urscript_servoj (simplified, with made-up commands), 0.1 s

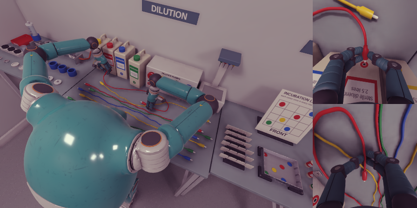R joints 88 46 -78 105 84 -80 -96, 428 -71 17, 0 4 -100, -100 10 0, 4, tips 0 -11 145, 12 10 146, -12 10 147. L joints 73 75 -61 87 92 -74 -61, 545 354 59, 16 -12 -98, 0 99 -12, 8, tips 0 14 144, 12 -12 146, -12 -11 146. Torso joints 470. Base. Camera -150 -293 784, 61 20 -76, 41 -91 8
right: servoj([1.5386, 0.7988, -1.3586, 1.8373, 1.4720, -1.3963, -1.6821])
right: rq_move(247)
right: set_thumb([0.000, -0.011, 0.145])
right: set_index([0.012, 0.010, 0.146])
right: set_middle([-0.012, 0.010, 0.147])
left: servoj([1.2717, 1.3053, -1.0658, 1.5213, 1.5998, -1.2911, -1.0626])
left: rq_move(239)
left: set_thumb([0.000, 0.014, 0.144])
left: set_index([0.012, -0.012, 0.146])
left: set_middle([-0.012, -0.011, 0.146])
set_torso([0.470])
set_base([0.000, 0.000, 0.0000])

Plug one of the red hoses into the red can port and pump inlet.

right: servoj([1.5372, 0.7987, -1.3594, 1.8372, 1.4715, -1.3951, -1.6824])
right: rq_move(255)
right: set_thumb([0.000, -0.006, 0.145])
right: set_index([0.012, 0.006, 0.146])
right: set_middle([-0.012, 0.004, 0.147])
left: rq_move(255)
left: set_thumb([0.000, -0.015, 0.127])
left: set_index([0.012, 0.012, 0.134])
left: set_middle([-0.012, 0.013, 0.133])
set_base([0.000, 0.000, -0.0003])
